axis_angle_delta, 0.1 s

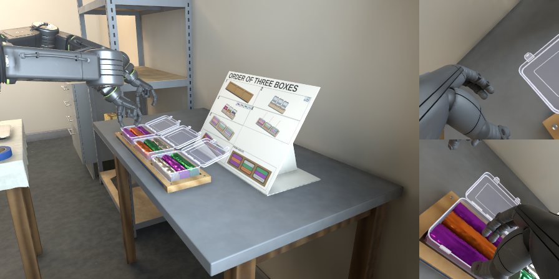R 504 148 74, -1 0 -100, 100 -2 -1, 37, tips 12 14 105, 20 63 106, 5 64 106, -9 35 48, -19 35 43. L 618 278 112, 0 0 -100, -100 -2 0, 50, tips 13 -8 105, 20 -70 105, 5 -71 105, -9 -34 55, -18 -32 50. Base. Camera 200 -989 391, 47 82 -32, 87 -50 -1

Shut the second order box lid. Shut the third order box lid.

right position: 0.1 -3.6 3.2; rotation: 0.26 0.97 0.00 0.6; gripper: 5.0; thumb: 0.0 -0.6 0.0; index: 0.0 0.7 0.0; middle: 0.0 0.7 0.0; ring: 0.0 0.0 0.4; little: 0.0 -0.1 0.3
left position: 0.0 0.0 0.0; gripper: 5.1; thumb: 0.0 0.0 0.0; index: 0.0 0.0 0.0; middle: 0.0 0.0 0.0; ring: 0.0 0.0 0.0; little: 0.0 0.0 0.0
base: 0.0 0.0 0.0
